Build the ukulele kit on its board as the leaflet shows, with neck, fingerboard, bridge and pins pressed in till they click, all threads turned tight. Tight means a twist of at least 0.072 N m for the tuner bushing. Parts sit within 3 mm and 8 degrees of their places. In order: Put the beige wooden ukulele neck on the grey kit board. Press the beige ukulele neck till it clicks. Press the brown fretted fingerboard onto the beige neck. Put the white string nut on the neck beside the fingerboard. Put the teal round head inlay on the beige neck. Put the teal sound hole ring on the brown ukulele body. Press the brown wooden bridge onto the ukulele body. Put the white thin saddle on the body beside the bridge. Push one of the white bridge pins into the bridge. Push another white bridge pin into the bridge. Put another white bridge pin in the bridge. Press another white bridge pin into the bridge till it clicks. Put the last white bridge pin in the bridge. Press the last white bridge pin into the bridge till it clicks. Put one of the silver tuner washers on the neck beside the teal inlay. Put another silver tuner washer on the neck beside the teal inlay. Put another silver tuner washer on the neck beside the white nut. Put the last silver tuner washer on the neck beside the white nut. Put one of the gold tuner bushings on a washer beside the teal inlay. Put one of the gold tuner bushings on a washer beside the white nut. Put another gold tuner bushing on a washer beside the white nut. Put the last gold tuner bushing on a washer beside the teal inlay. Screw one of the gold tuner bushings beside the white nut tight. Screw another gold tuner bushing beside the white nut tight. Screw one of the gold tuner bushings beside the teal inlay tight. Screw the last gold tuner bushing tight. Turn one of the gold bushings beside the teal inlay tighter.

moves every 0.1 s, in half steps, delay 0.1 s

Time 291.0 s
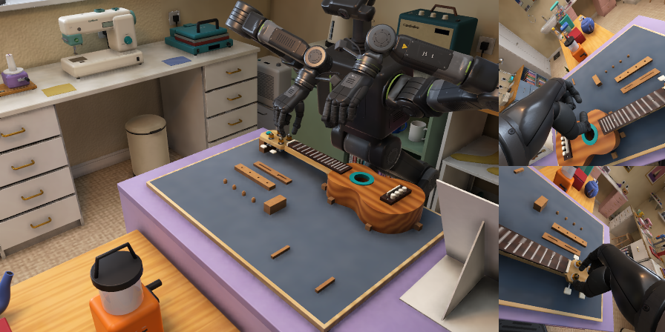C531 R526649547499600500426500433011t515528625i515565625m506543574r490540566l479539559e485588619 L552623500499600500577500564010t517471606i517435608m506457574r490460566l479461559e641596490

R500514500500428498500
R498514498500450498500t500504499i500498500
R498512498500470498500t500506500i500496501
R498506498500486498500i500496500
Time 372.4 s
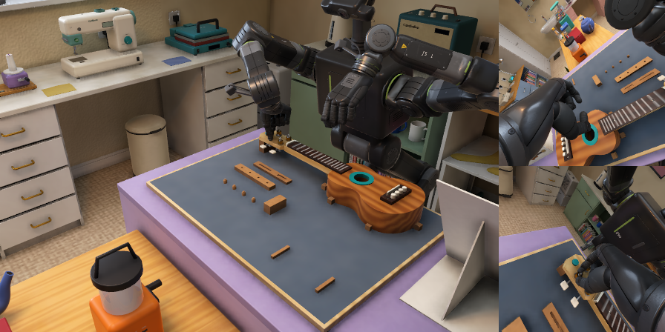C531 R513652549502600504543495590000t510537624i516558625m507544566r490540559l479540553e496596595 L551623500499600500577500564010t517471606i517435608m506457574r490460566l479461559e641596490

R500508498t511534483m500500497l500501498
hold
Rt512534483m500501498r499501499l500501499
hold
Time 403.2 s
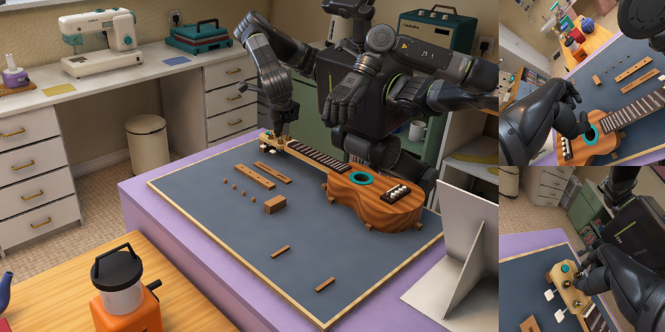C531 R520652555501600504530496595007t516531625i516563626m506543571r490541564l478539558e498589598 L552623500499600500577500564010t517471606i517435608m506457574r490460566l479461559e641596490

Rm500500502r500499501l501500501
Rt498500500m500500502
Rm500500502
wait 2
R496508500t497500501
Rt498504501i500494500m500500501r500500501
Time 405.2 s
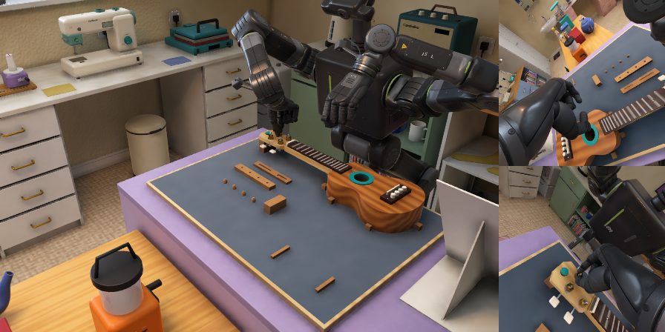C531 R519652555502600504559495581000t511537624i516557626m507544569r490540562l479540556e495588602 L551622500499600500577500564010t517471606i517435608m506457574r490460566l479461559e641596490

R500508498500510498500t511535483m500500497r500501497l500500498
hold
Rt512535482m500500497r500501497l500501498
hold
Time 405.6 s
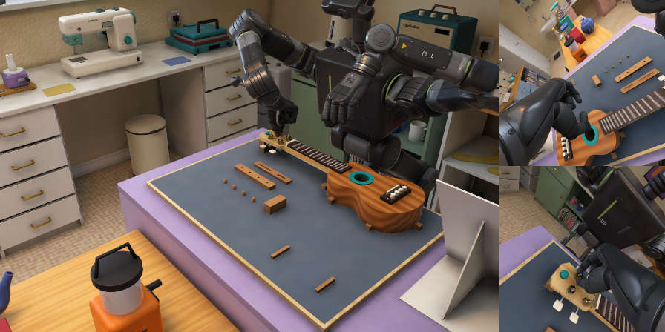C531 R519652555503600504564495576000t510536624i517557626m507544566r490541559l479540553e495588603 L552623500499600500577500564010t517471606i517435608m506457574r490460566l479461559e641596490

Rt513535482m500501498r500501498l500501498
R500508496500504500500
R500508496500532500500
R498508496500562500500m500501499r500502499l500501499e463500552
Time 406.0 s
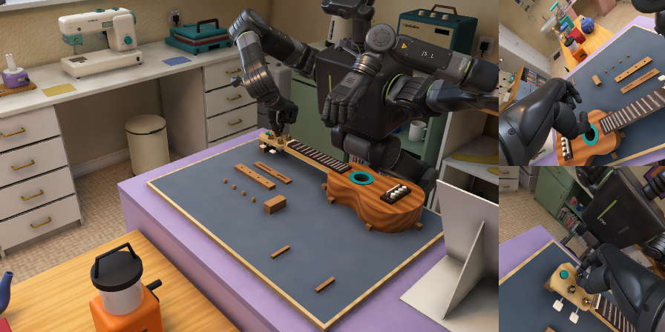C531 R519652555503600504565495576000t511536624i517557626m507544564r490541556l478541551e494588603 L552623500499600500577500564010t517471606i517435608m506457574r490460566l479461559e641596490

R498508498500582500500e444512573
R498508498500582498500
R498508496500574498500t513536482
R498508496500562498500
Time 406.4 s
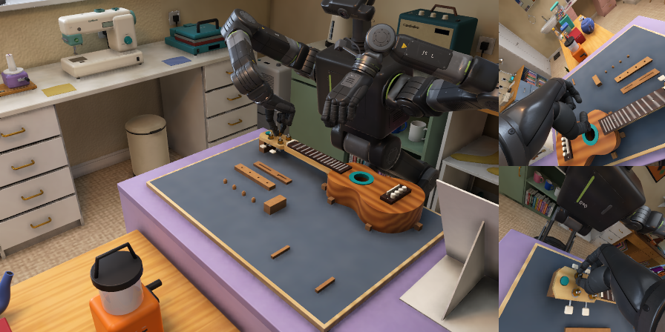C531 R519652556504600502594495534000t510536624i517557626m507545563r490543556l478542550e485590616 L551623501499600500577500564010t517471606i517435608m506457574r490460566l479461559e641596490

R498506496500548500500
R498508496500536500500t516536481
hold
hold
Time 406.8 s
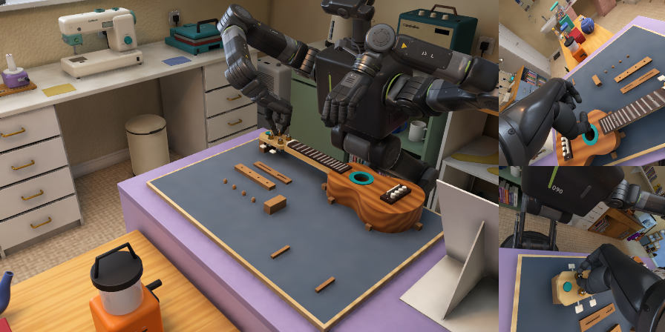C531 R519652556505600500600495506000t510536624i517557626m507545563r490543556l478542550e484588622 L552622501499600500577500564010t517471606i517435608m506457574r490460566l479461559e641596490

Rt518536481i506467481
hold
hold
R498508496500510500500
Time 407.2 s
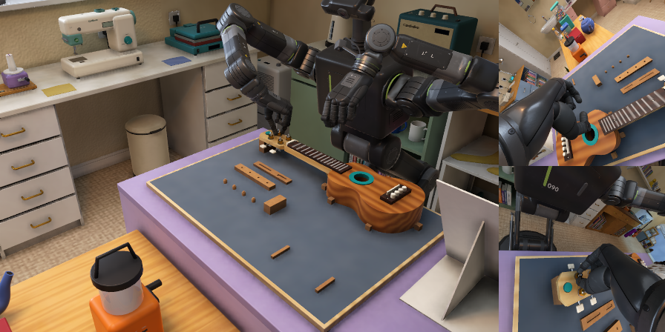C531 R520652555505600500600495505000t511536624i517557626m507545563r490543556l478542550e484588622 L552623500499600500577500564010t517471606i517435608m506457574r490460566l479461559e641596490

R498508496500518498500
R496508496500518498500t518537481i507467483
R496508496500514500500
hold
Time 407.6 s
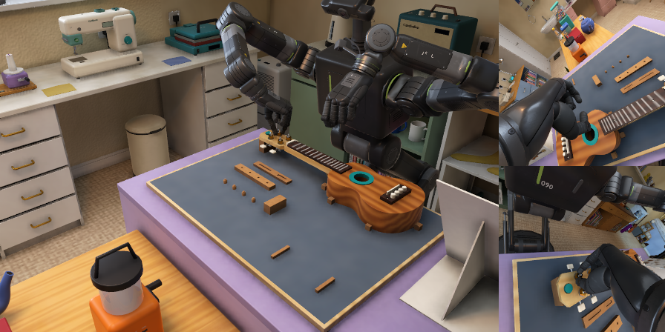C531 R519652555505600499600495496000t511536624i516557626m507545563r490543556l478542550e483587624 L552622501499600500577500564010t517471606i517435608m506457574r490460566l479461559e641596490

hold
hold
R498506496t510520493i503482493
Rt499500500i500499500
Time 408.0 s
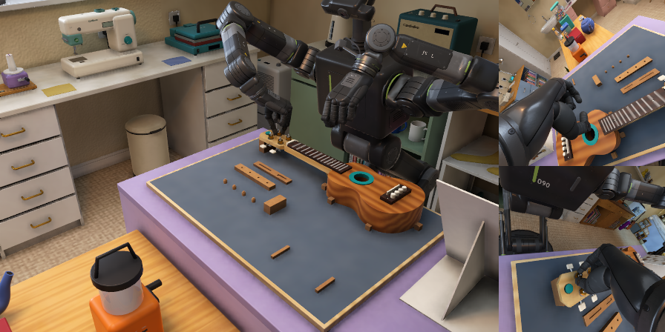C531 R519652555505600499600495494001t513536624i516557626m507545563r490543556l478542550e483587625 L552623500499600500577500564010t517471606i517435608m506457574r490460566l479461559e641596490

R498502496t499499500i500501500
R498498496
R496482496500500500500
R496462498500490500500t501500499i500501499
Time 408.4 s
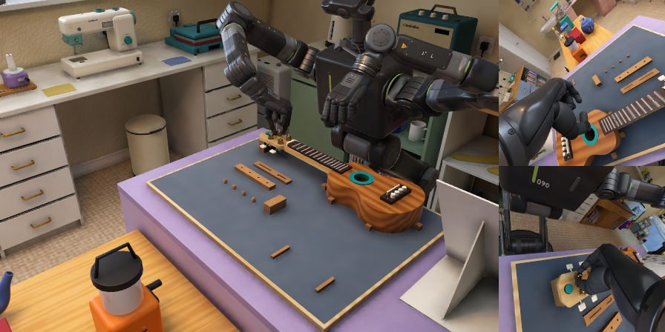C531 R519651555505600500600495494004t511533625i516560627m507545563r490543556l478542550e483587625 L552623500499600500577500564010t517471606i517435608m506457574r490460566l479461559e641596490

R490450507500462500500t501494500i499506499m500500502r500499502l500499501
R487452513500432500500t502499500i500502500m500498507r500496503l501498505e518490469
R481458517502410502500t502495500i499505500m500499504r500499505l500498504e524494453
R481464519500400504500t502492500i500508500m500499507r500499504l501498506e527492450
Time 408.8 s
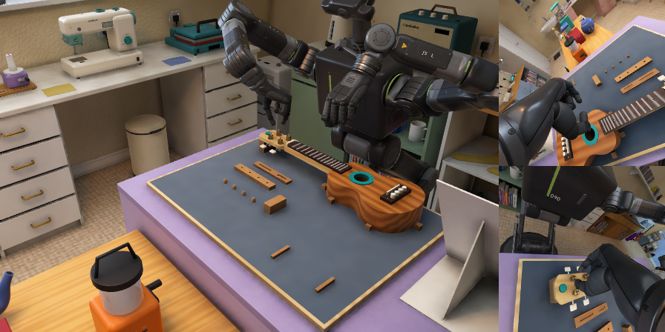C531 R518642557505600500597496524007t513531624i516563626m507544567r490541558l478540553e486586619 L552623501499600500577500564010t517471606i517435608m506457574r490460566l479461559e641596490

R479470521500396504500t501486500i499514499m499500505r500501505e526494457
R479472521500396502500t501486500i500514500m499500505r500499505l501500504e526490465
R479474519500398502500l500500502e539466480
R481476519500400502500i500504500r500500502e574420492
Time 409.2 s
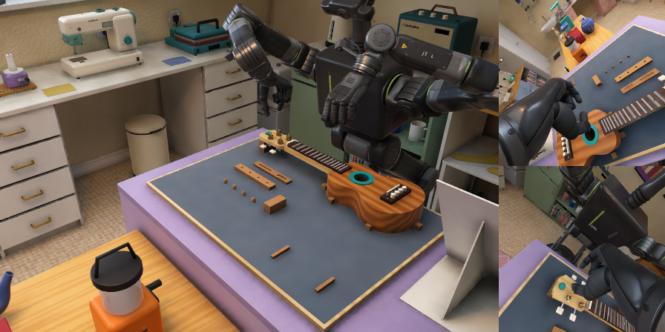C531 R515636561502600501567498574025t514519624i515575625m506544573r490541563l479539558e490586612 L552623500499600500577500564010t517471606i517435608m506457574r490460566l479461559e641596490

R481476521500398502500m500500501r500500501l500500501e593398509
R481476523500398502500e583408524
R479478521500402502500e548438538
R477480519498410500500e518460547
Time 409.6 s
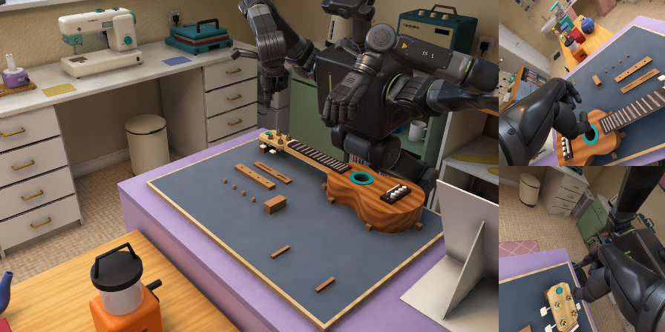C531 R511630566500600501497499600032t515514624i515579625m506544574r490540566l478539560e505570613 L552622500499600500577500564010t517471606i517435608m506457574r490460566l479461559e641596490

R481484515498424500500e503474548
R485488513500436500500e496480546
R488490509500454500500
R492494506500470500500
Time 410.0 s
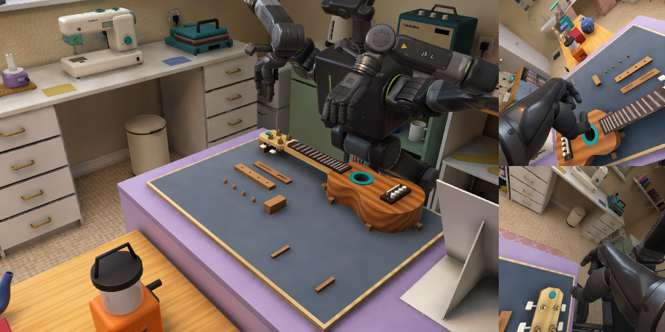C531 R508627569500600500450500586032t515514624i515579625m506544574r490540566l478539560e503568620 L551622500499600500577500564010t517471606i517435608m506457574r490460566l479461559e641596490

R494498502500484500500
hold
hold
R498502498500500500500
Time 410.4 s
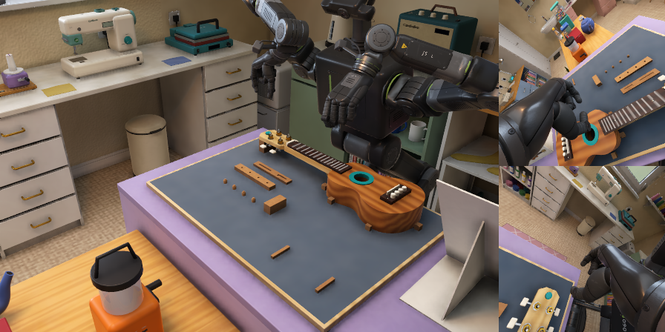C531 R507626570500600500441500581032t515514624i515579625m506544574r490540566l478539560e503568621 L552623500499600500577500564010t517471606i517435608m506457574r490460566l479461559e641596490

hold
hold
R499512488500502500500t500506500i500495500
R503524474500506500500t500511500i500489500
R508542454500512500500t500512500i500488500
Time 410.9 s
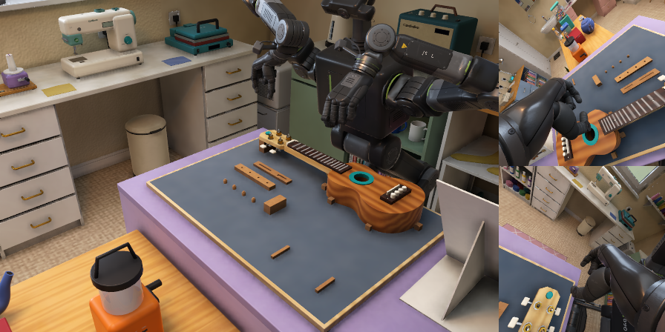C531 R508627568499600500442500582025t515519624i515575626m506544574r490540566l478539560e503569619 L552622501499600500577500564010t517471606i517435608m506457574r490460566l479461559e641596490

R511552439500516500500t500511500i500489500
R512562431500516500500t501507498i501492498m500500499l500500499
R512562431500516498500t500499500i500498500m500499500l501500500
R511558443500514498500t500499500i499500500
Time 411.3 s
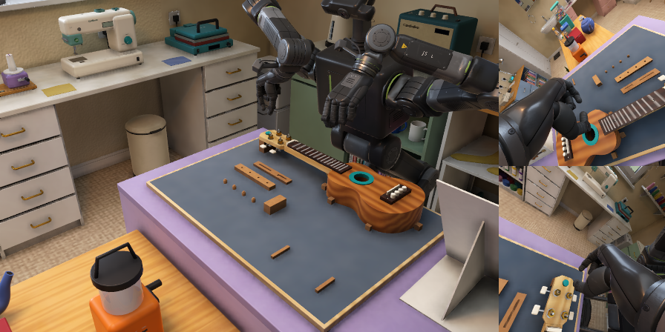C531 R510637557499600501450499587009t515530624i516563625m506544574r490540566l478539559e505573608 L552623500499600500577500564010t517471606i517435608m506457574r490460566l479461559e641596490

R508550456498510500500t500511497i501488497m500500499r500500499l500500499e500536460
R503540474498506500500t500500501i500499500m500501500r499500500l499500500e491530476
R499532486t500503500i500497500l500499500e486522493
Rt501511497i502490497m500500498r500500498l501500499
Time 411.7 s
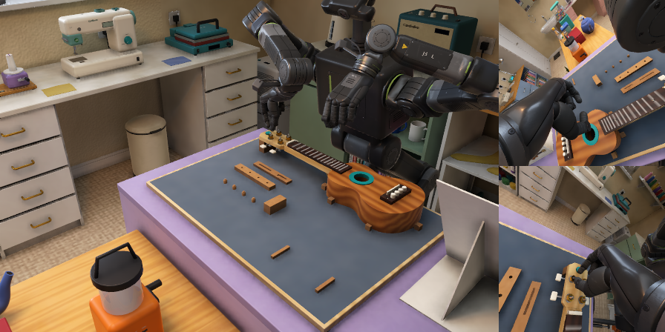C531 R512646550500600500456500590006t515531624i516560625m506544574r490540565l478539559e504583597 L552623500499600500577500564010t517471606i517435608m506457574r490460566l479461559e641596490

Rt500499501i499503501m500500501r500500501l501500500
hold
Rt499492502l500500501
R496504498
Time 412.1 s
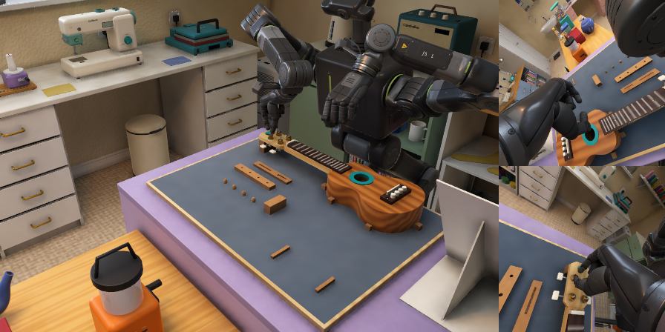C531 R512647550500600500456500590007t515531624i515562625m506544575r490540566l479539559e504584597 L552622500499600500577500564010t517471606i517435608m506457574r490460566l479461559e641596490

hold
Ri500501500
hold
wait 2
R500514500504500502500
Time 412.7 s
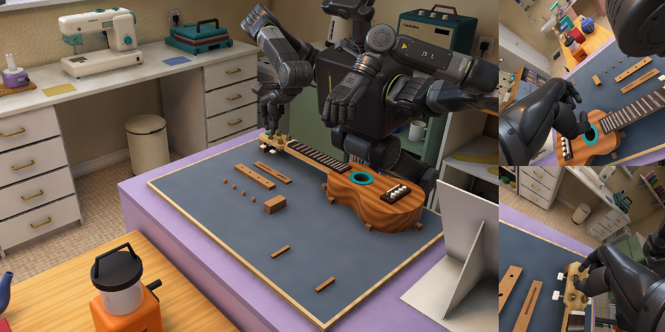C531 R512647550500600500456500590008t515530624i515563625m506544575r490540566l479539560e504584597 L552623500499600500577500564010t517471606i517435608m506457574r490460566l479461559e641596490

R502524500506500504500e498510492
R502528498508500504500e495518488
R500522498506500502500e494516492
R500516498e498506496
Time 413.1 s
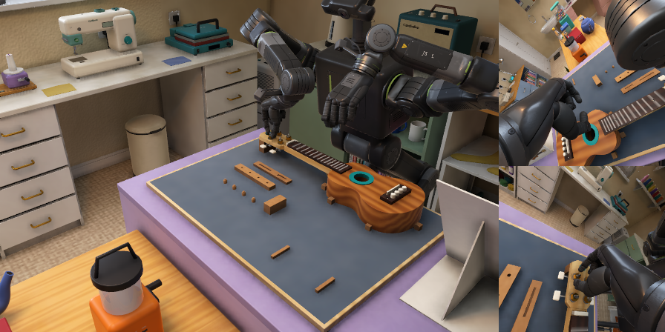C531 R513650550498600504456496590008t515530624i515563625m506544575r490540566l479539560e503587595 L552623500499600500577500564010t517471606i517435608m506457574r490460566l479461559e641596490

Re500496502
hold
hold
R496502498500500500500
hold
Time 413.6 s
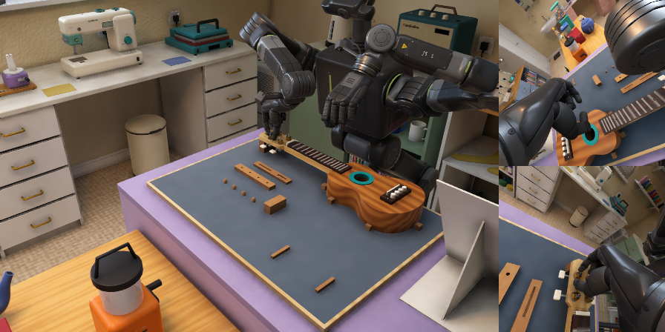C531 R513652550498600505456495590008t515530624i515563625m506544575r490540566l479539560e503589594 L552623500499600500577500564010t517471606i517435608m506457574r490460566l479461559e641596490

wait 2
R498504498t500502500i500497500
Rt500504500i500495500
Ri500495500
R496504498t500505500
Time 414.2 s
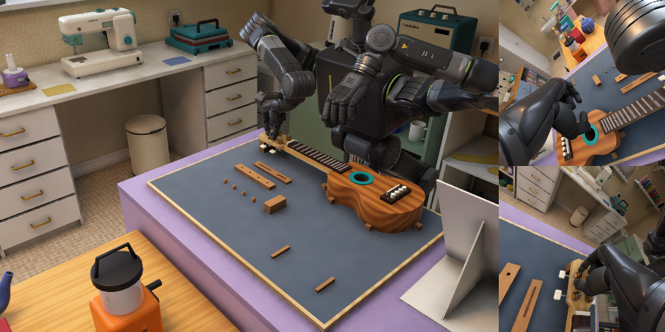C531 R513652550497600505456495590004t515533624i515560626m506544575r490540566l479539560e503589594 L552623500499600500577500564010t517471606i517435608m506457574r490460566l479461559e641596490

Rt500504500i500499499
Rt500505500
Rt501507498i501491498m500500499r500500499
Rt502519493i504478492m500500497r500500497l500500498
Rt504530486i507467484l501500497
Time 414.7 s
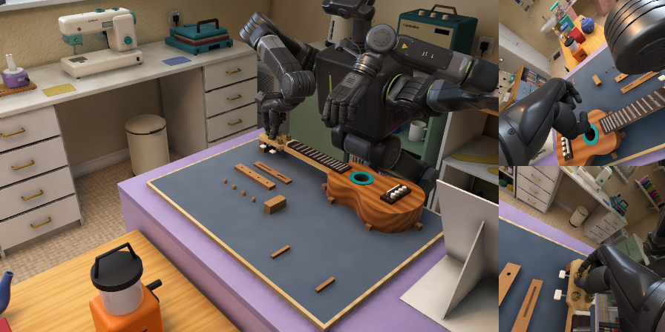C531 R513652550498600505456495590001t515535625i516560626m506544574r490540566l479539560e503589594 L552623500499600500577500564010t517471606i517435608m506457574r490460566l479461559e641596490

Rt504532484i507465481m500500497r500500497
Rt505533483i507465481m500500497r500500497l501501497
Rm500500497r500500497
Rm500500497r500500497l500500498
Rm500500497r500501497l500500498
hold
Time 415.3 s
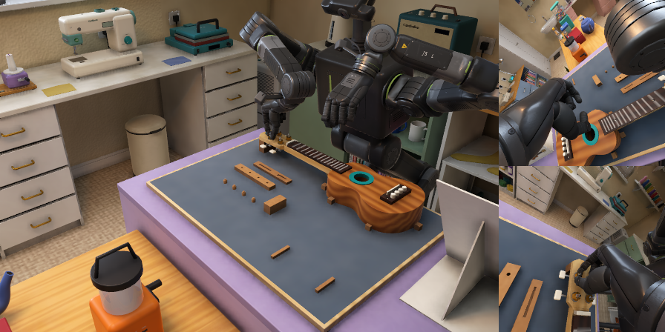C531 R513652550498600505456495590000t515536624i516558626m506544569r490540560l479540555e503589594 L552623500499600500577500564010t517471606i517435608m506457574r490460566l479461559e641596490

Rm500500497r500501497l500501498
hold
hold
R498502498500520500500m500500497r500501499l500501499
R498502498500538500500
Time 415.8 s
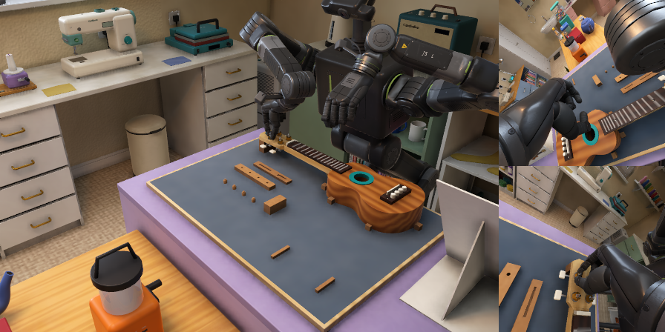C531 R513652550497600505457495590000t515536624i516558626m506545565r490541557l478541552e503589594 L552623500499600500577500564010t517471606i517435608m506457574r490460566l479461559e641596490

R496504498500550500500e502496502
R498504498500552500500r500501499l500501499
R498502498500548500500
R498502498500542498500
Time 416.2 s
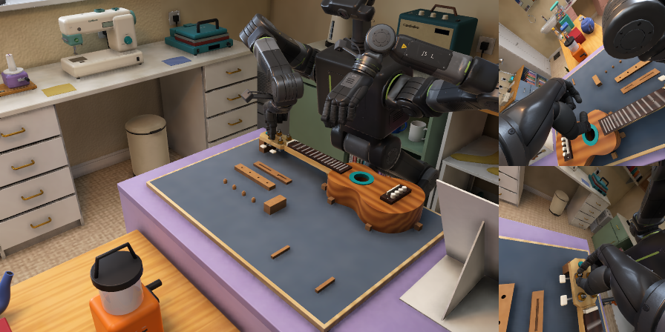C531 R513652550499600506492494600000t510536623i516557625m506545563r490542556l478542551e503591593 L552623500499600500577500564010t517471606i517435608m506457574r490460566l479461559e641596490

R498502496498534498500t512533484i507467482r499501500
R498502496498524500500
R498502496500514500500
hold
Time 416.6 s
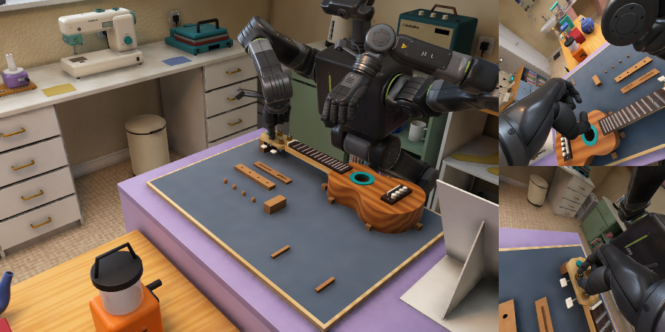C531 R513652550500600505510495599000t508537623i516556625m506545563r490543556l478542551e501592593 L552623500499600500577500564010t517471606i517435608m506457574r490460566l479461559e641596490

Rt516533483
hold
hold
R498502498500506500500
R498502498500512500500t517533483e491496513
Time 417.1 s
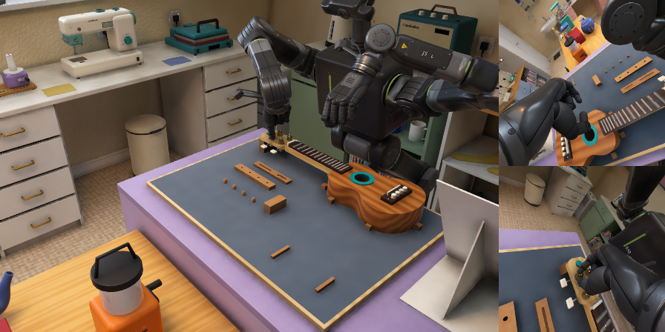C531 R513652550500600506511494599000t508536623i516556625m506545563r489543556l478542551e501592593 L552623500499600500577500564010t517471606i517435608m506457574r490460566l479461559e641596490

R498502496498514500500
R498502496498512498500t518534483i506469483
hold
hold
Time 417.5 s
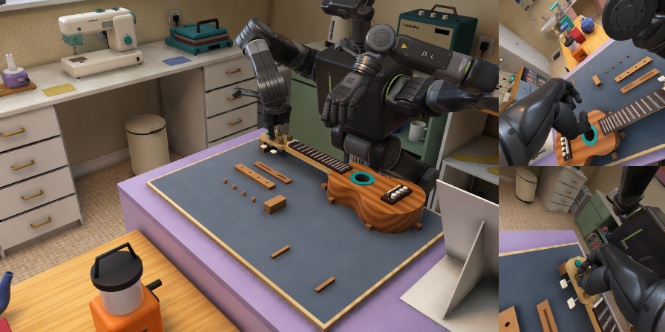C531 R513652550501600505519495598000t509536623i517556625m506545563r489543556l478542551e500593593 L552623500499600500577500564010t517471606i517435608m506457574r490460566l479461559e641596490

Rt518534483
hold
Rt519534482
hold
